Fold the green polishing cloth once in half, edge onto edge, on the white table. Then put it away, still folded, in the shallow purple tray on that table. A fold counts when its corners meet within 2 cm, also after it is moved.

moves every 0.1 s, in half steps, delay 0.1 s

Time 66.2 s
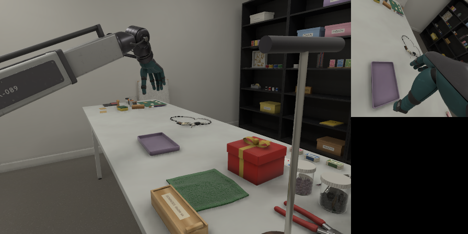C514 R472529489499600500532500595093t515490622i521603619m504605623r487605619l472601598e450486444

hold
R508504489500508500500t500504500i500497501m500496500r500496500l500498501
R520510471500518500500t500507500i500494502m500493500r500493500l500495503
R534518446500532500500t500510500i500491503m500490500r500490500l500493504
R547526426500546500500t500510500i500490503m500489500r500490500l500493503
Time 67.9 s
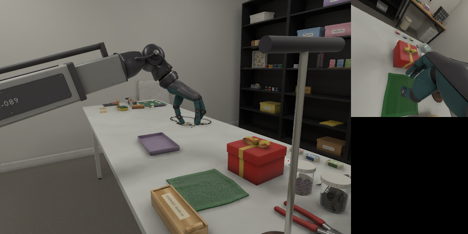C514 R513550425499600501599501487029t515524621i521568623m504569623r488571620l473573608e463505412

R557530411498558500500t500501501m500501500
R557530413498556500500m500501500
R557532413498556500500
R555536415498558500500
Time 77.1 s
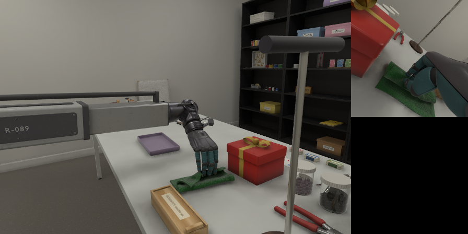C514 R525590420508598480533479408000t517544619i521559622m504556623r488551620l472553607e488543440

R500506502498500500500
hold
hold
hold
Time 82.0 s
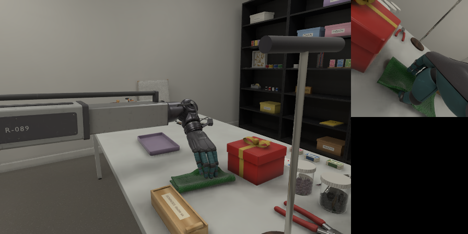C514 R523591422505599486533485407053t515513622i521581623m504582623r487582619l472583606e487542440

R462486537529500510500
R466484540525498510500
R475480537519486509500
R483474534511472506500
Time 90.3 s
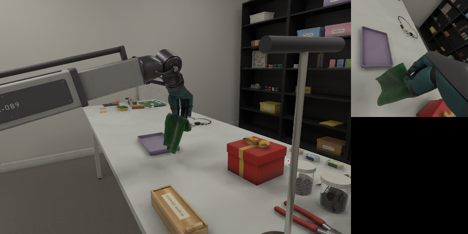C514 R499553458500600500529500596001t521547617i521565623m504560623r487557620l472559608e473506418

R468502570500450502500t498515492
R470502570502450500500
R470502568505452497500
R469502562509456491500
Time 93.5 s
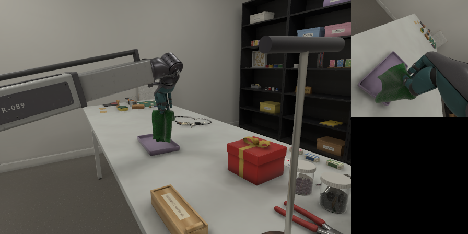C514 R485553487509599510456494590000t523547617i521565623m504557622r487555620l473557607e476507444

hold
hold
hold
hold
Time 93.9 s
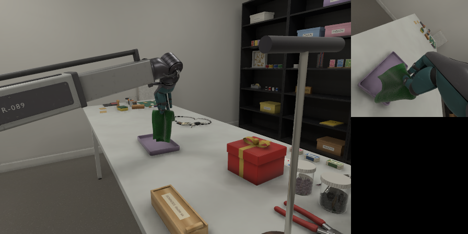C514 R485553487509599510456494590000t523547617i521565623m504557622r487555620l473557607e476507444

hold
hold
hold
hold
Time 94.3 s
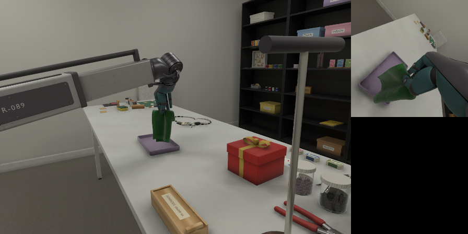C514 R485553487509599510456494590000t523547617i521565623m504557622r487555620l473557607e476507444

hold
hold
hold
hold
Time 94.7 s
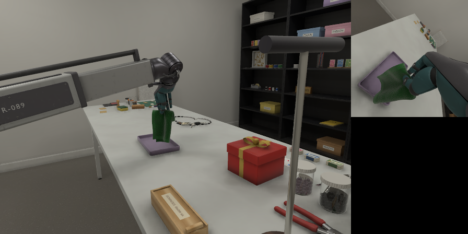C514 R485553487509599510456494590000t523547617i521565623m504557622r487555620l473557607e476507444

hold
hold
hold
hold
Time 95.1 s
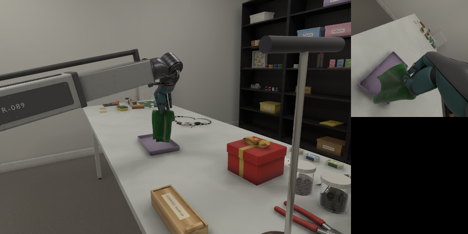C514 R485553487509599510456494590000t523547617i521565623m504557622r487555620l473557607e476507444

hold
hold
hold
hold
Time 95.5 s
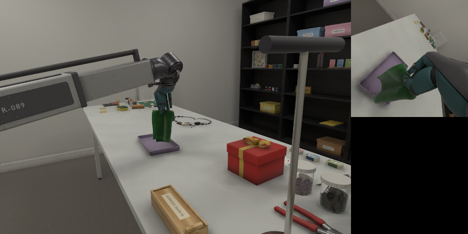C514 R485553487509599510456494590000t523547617i521565623m504557622r487555620l473557607e476507444

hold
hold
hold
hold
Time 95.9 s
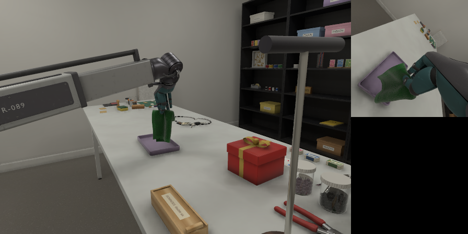C514 R485553487509599510456494590000t523547617i521565623m504557622r487555620l473557607e476507444

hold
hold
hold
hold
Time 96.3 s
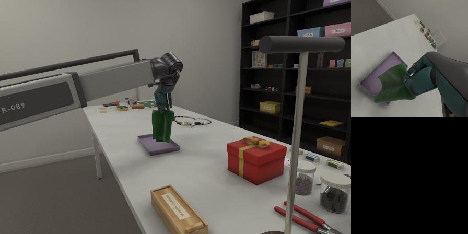C514 R485553487509599510456494590000t523547617i521565623m504557622r487555620l473557607e476507444

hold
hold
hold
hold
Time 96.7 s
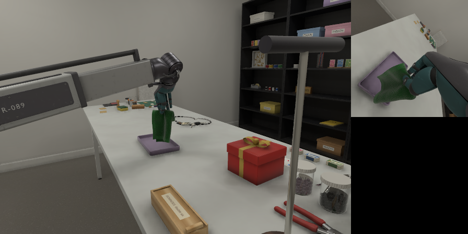C514 R485553487509599510456494590000t523547617i521565623m504557622r487555620l473557607e476507444

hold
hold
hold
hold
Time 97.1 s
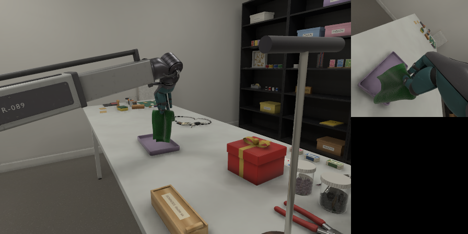C514 R485553487509599510456494590000t523547617i521565623m504557622r487555620l473557607e476507444

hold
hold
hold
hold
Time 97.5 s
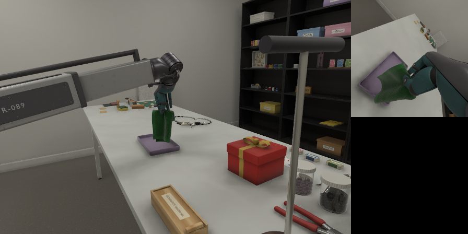C514 R485553487509599510456494590000t523547617i521565623m504557622r487555620l473557607e476507444

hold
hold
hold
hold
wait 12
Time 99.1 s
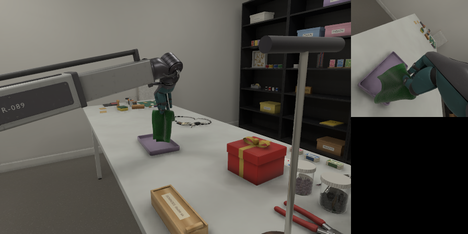C514 R485553487509599510456494590000t523547617i521565623m504557622r487555620l473557607e476507444

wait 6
R498504502504496499500
R495508505509488495500
R494516511507478497500
R492524517504470501500
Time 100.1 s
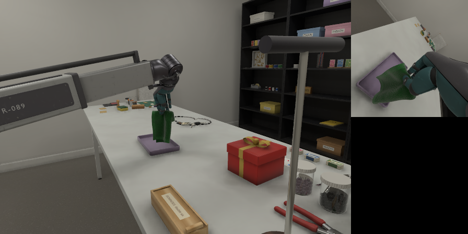C514 R484554488510598515451492587000t523548617i521565623m504557622r487555620l473557607e476509443

R491532519501468504500
R491540519501472508500
R491552523504488513500
R486556526508502517500
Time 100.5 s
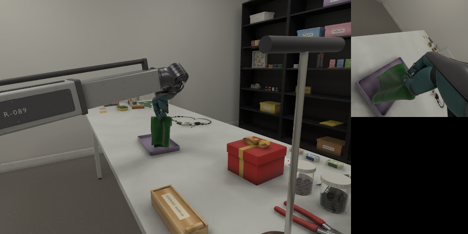C514 R482562492502598518435488575000t524548617i521565623m504556622r487555620l473557607e481515449

R483558534505512521500
R480552542501516522500
R477546547503518521500
R475540551508516515500
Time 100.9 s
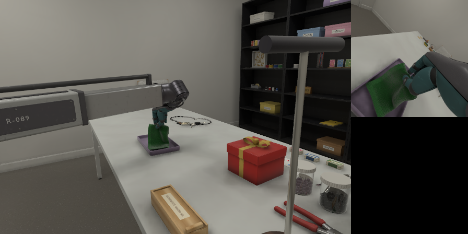C514 R477574500489597521444477580000t524548617i521565623m504556622r487555620l473557607e482529453

R472536553511514510500
R471534550513514508500
R474536541513512506500
R482538528509510505500
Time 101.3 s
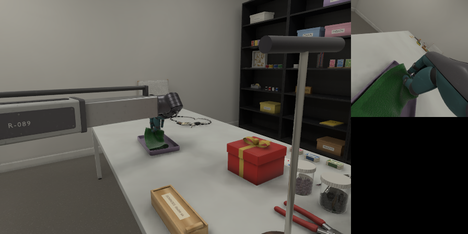C514 R471582512484594531456465583000t523548617i521565623m504557622r487555620l473557607e475542459

R492536513506506503500
R498528502504502501500
R500516498
hold
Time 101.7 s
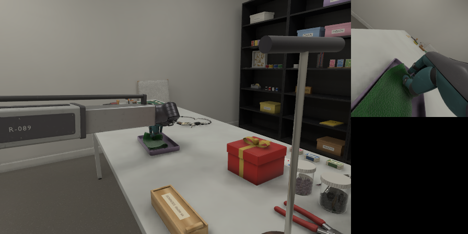C514 R469588513483593534459463583000t523548617i521565623m504557622r487555620l473557607e474548458

R500500500
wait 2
R502502500t494505497i499489497m500501499r500507501l499506501
R502504500t492482504i500505500m500515501r500516501l498517500
R500504500t492466505i500514500m500521501r500526500l500523499
R500504502t493465504i500515500m500518500r500518499l501519498
